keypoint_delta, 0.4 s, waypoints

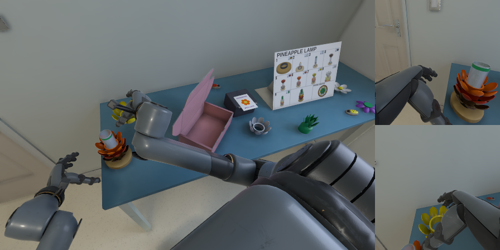R -209 416 410, -69 70 18, 15 -11 98, 96, tips 19 -6 124, 30 111 120, 6 105 123, -19 112 118. L -355 556 269, 36 73 58, 79 10 -61, 96, tips 17 19 119, 30 -112 120, 6 -114 121, -19 -113 118. Base. Head -35 50. Camera 641, 0 77 64, 100 0 0

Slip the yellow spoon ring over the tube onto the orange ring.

R426509454506497501489500476t500505501i500500500m500495501r500500500 L500500500t499500500i500500500m500500500r500500500 B500500500 E501500
